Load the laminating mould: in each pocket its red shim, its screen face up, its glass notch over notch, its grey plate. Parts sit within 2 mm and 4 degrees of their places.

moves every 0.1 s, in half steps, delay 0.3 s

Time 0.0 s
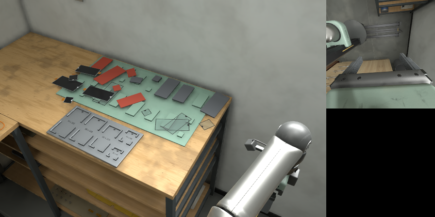C544 R573690367500600500548500588110e514658304

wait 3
Re498492499
hold
R500502500e498486496
Re497482495
Re497478495
Re497476495
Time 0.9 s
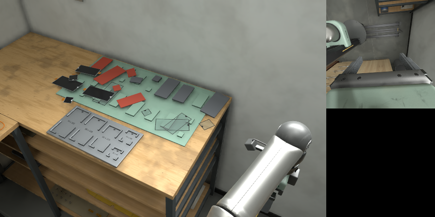C544 R573689368500600500548500588110e514656304

Re497474495
Re497472495
Re498470493
Re498468493
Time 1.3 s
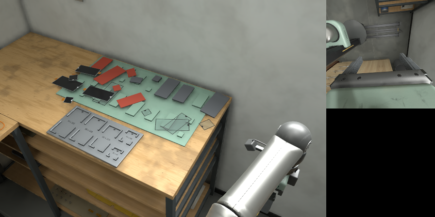C544 R573690368500600500548500588110e513650303

R500502500e497466495
Re495464496
Re497462497
Re498460496
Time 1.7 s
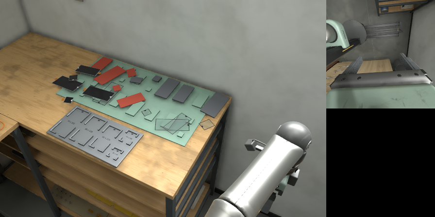C544 R573690367500600500548500588110e513645302

Re500460497
Re498460499
Re498460499
Re500460500
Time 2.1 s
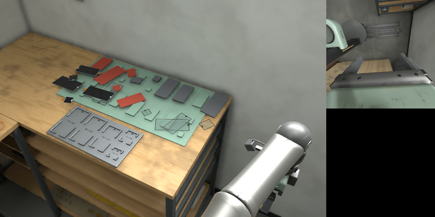C544 R573690367500600500548500588110e512634301

Re499460502
Re500460503
Re500460503
Re502460504
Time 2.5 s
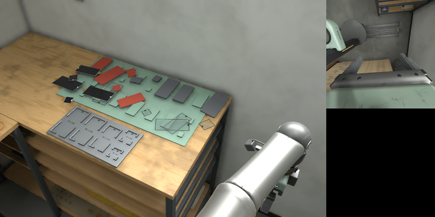C544 R573690367500600500548500588110e512625301

Re502460504
Re502462507
Re502462507
Re502462507
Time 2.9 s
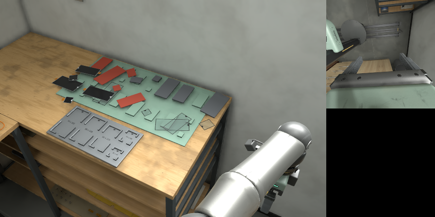C544 R573690368500600500548500588110e512619302

Re504462508
Re504462508
Re504462511
Re504462511
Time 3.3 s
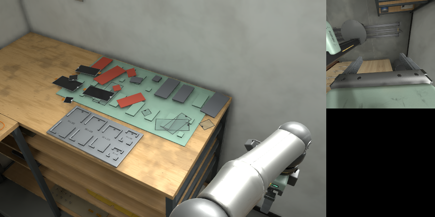C544 R573690368500600500548500588110e513610303

Re504462511
Re505464512
R500498500e505464512
Re504464514
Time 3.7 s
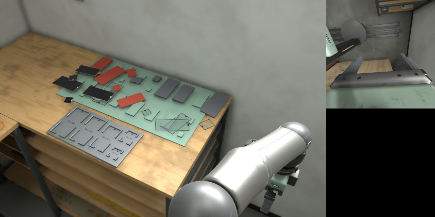C544 R573690368500600500548500588110e514600306

Re506466515
Re505472512
Re504476511
Re505478509
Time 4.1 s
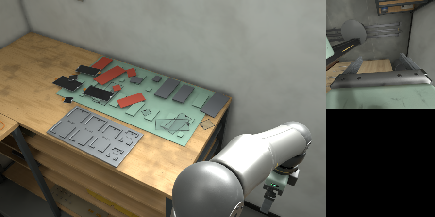C544 R573690368500600500548500588110e515594309

Re504480508
Re504484508
R500498500e502486507
Re503488505
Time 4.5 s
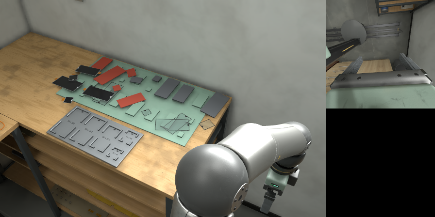C544 R573690368500600500548500588110e517587312

hold
Re500492503
hold
hold
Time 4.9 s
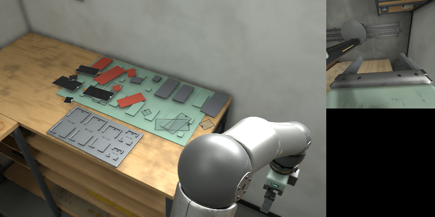C544 R573690368500600500548500588110e517585313

hold
hold
R471504507500500500491
R439508517498498499476
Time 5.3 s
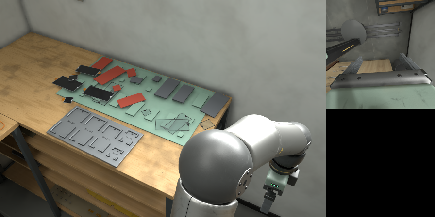C544 R573690368500600500548500588110e517584314

R410512524496498499500
R395516527496498499485
R388518529
R387518526497498500487
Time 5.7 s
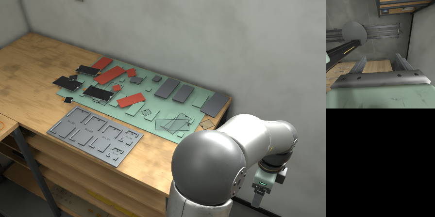C544 R564691370501600499547500588086e515583313

R388518519496496499500
R388518514496496499489
R390516508
R391516503497498500489
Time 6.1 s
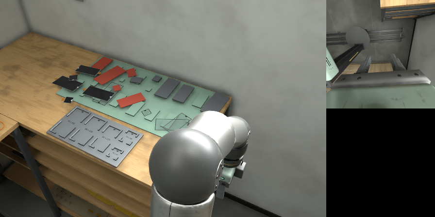C544 R539695376501600496546503589058e507582313

R390516498496498499500
R391518491496498499491
R393518485
R393516482497498500493
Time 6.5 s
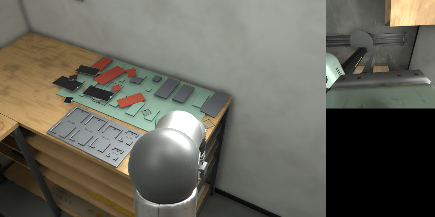C544 R514699378502600494544504590036e500582313

R393516476
R395516470497498500493
R394516462496496499500
R395516458496496499496
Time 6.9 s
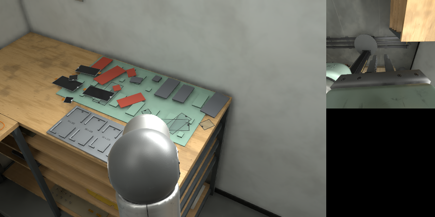C544 R490703374503600492543506590020e493582313

R396516453
R396516450497498500500
R397516449496498499500
R401516450497498500492
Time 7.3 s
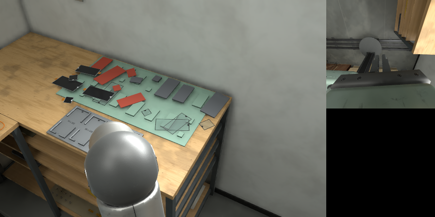C544 R463707364505599489541508591008e483583312

R421512458497498500500
R442508470
R463506482
R482502490
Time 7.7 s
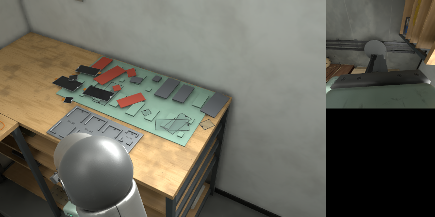C544 R442710353506599487539510591000e475585312

R494500498
hold
R500500500
hold
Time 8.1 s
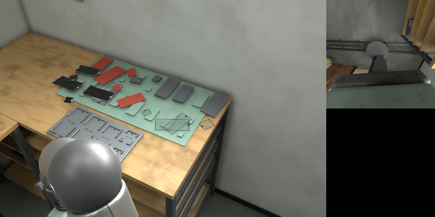C544 R437711351506599487539510591000e472586312

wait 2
B500498500
B500494500
B500487500
B500479500
B500472500
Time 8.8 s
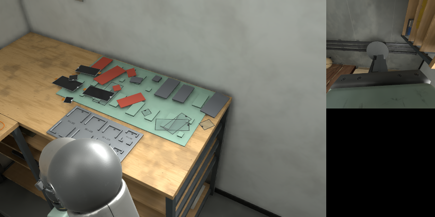C544 R437711352505599487539510591000e473586313

B500466500
B500460500
B500455500
B499450500
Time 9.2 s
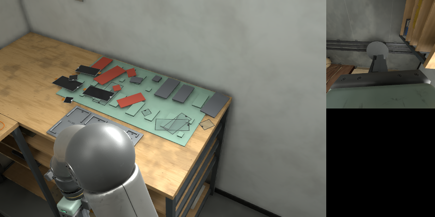C544 R442711360505599487539510591000e477586320

B499445500
B500440500
B500437499
B500435499
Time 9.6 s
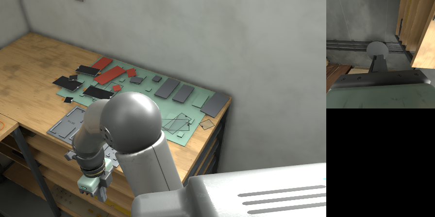C544 R452711378505599487539510591000e486586337

B500433500
B500431500
B500430500
B499430500
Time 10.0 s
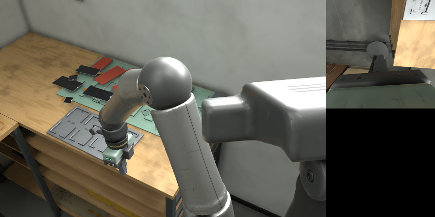C544 R466711404505599487539510591000e500586362

B499430500
B501431500
B500434500
B499437500
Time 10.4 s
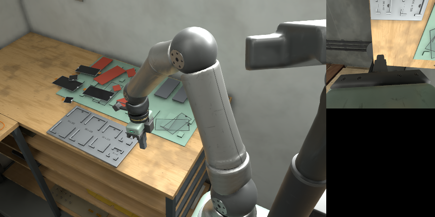C544 R481711431505599487539510591000e515586389

B500440500
B500444500
B500449500
B500454500
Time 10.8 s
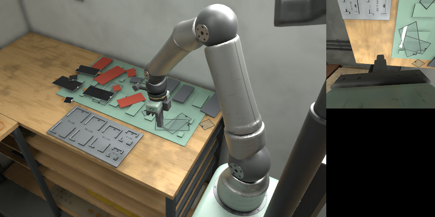C544 R496711457505599487539510591000e530586415

B500459500
B500465499
B500472499
B500478500
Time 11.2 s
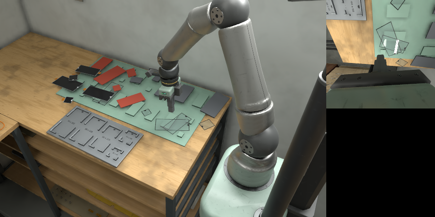C544 R506711477505599486539510591000e541586436

B500485501
B500492500
hold
hold
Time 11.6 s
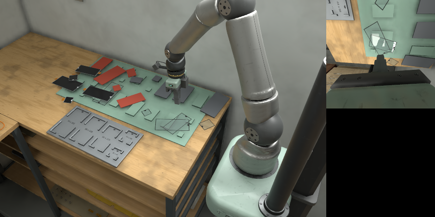C544 R512711487505599486540510591000e547586448

hold
hold
R480500512496524499500
R458500525490550497500
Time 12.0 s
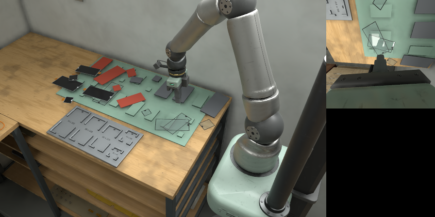C544 R512711488505599486540510591000e548586449

R440502538485568496500
R427502544484582494500
R422502547482588493500
R419502548481590495500
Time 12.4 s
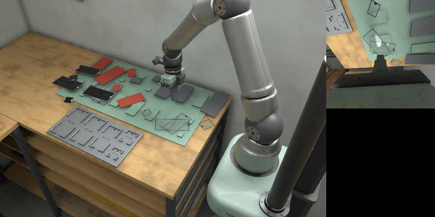C544 R506711492503598480562514578000e545588452

R421502549483590496500
R425502547484586494500
R437502542488570495500
R453500531491554498500
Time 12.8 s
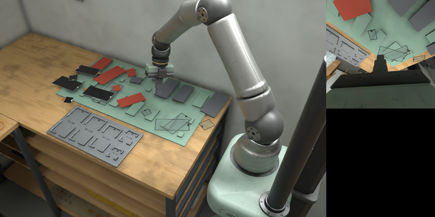C544 R489712503490594469597517519000e536598462

R472500518493534499500
R487500510497516500500
R495500503500506500500
R499500502
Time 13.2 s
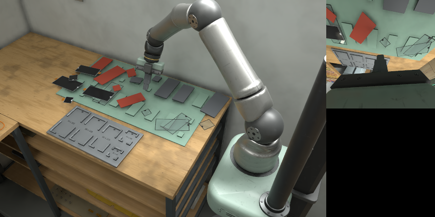C544 R476712511477592468594513470000e530605467

hold
hold
hold
R488498527507504495500
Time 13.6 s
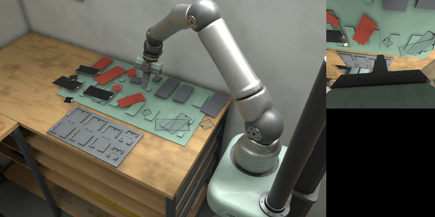C544 R475712512476592469593513465000e529606467

R479498557513508490500
R467500581519510487500
R461500600521514484500
R458498605524514483500
R460498602523512485500
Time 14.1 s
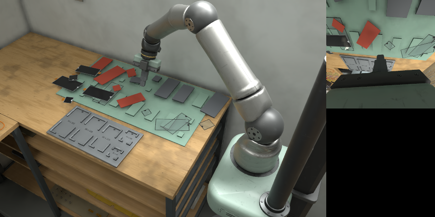C544 R472712520479595476592510462000e524611469

R468498583519510487500
R477500559513508490500
R486498533509506495500
R493498518
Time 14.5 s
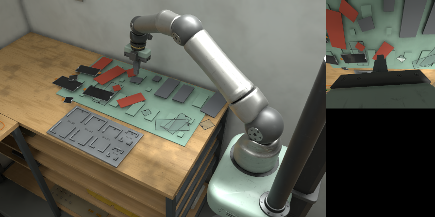C544 R464711540489599492589506455000e516623473

R496500507503500500500
hold
R500500500
hold
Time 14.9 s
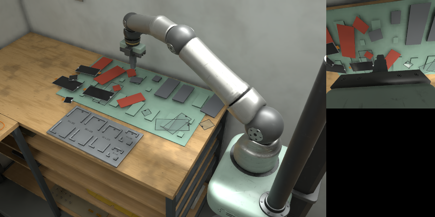C544 R461711549494600499588505452000e513631476

hold
hold
R476498482503482500500
R447496464507462498500
R424494448510446498500
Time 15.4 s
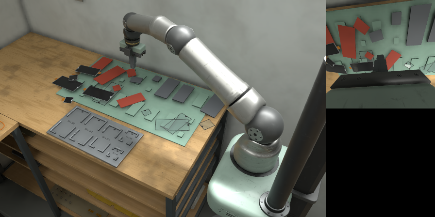C544 R461711550494600500588505452000e513632476

R412494440511436499500
R406492435514432499500
R409492438513434497500
R425492449510446498500
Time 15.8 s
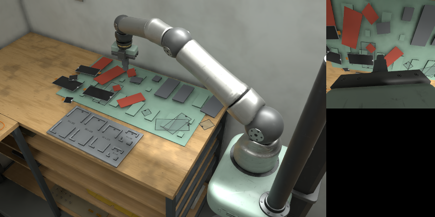C544 R448710541494600503598506483000e507632470

R447496464506462499500
R467498478504476501500
R483498489503488500500
R494498495
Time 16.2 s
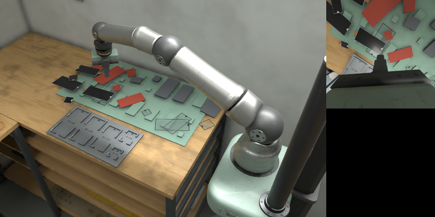C544 R430708529493599509596504528000e501636465

R498500499500498500500
hold
hold
hold
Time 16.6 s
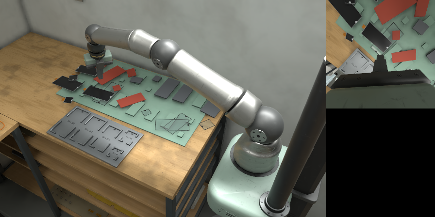C544 R426708526493599510593503536000e500637464

R497512479497514500512
R493526452496530499533
R489538426496542499500
R489546410493552499522
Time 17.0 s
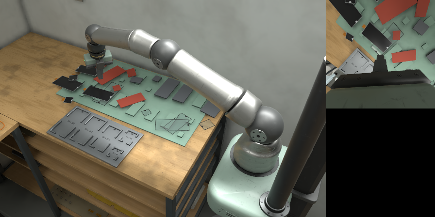C544 R426709524493599509594504533012e500637463

R488548405491558498500
R485550405491558498520
R485548408491554498500
R489544413493550499509
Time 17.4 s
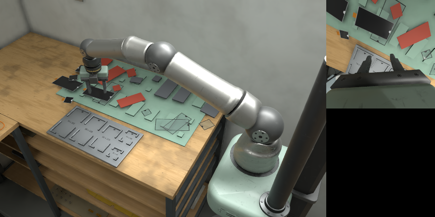C544 R424717509496600507600504501055e497634455

R491536433494540498500
R493524452496528499500
R494516472497518500500
R499506486498510499500
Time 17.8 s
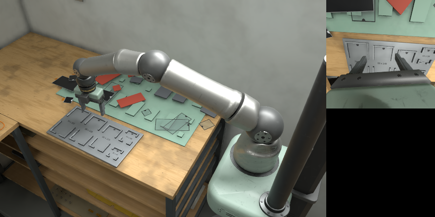C544 R421727489499600502592502461084e492634443

R499502494
R500500497500500500503
hold
R500500500
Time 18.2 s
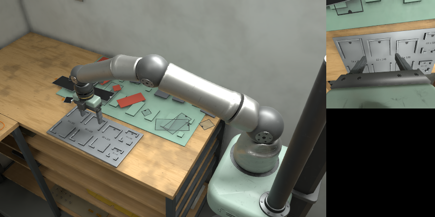C544 R420730483500600500587500450084e490636439

hold
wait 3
R498518499
R497536500
R497542500
